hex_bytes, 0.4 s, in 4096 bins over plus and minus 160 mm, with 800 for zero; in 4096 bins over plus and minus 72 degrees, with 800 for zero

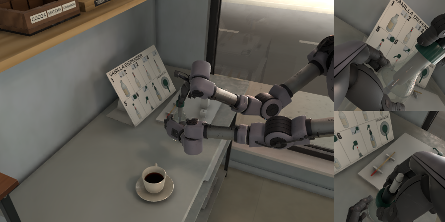R 60 704 1097, -35 93 -8, 16 14 98, 31, tips 15 22 124, 22 68 125, 5 69 125, -12 43 56, -28 40 51. L 58 798 1096, 28 26 92, 96 0 -30, 57, tips 15 -11 124, 24 -82 125, 5 -84 126, -14 -84 122, -35 -78 109. Base. Camera 1694, 0 57 82, 100 0 0

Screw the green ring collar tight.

8008008008167EB7D6A917EA74682880D8668198008718248008008008008008008008008008008008008ED800800800800800800800800800800800800800800800800800800
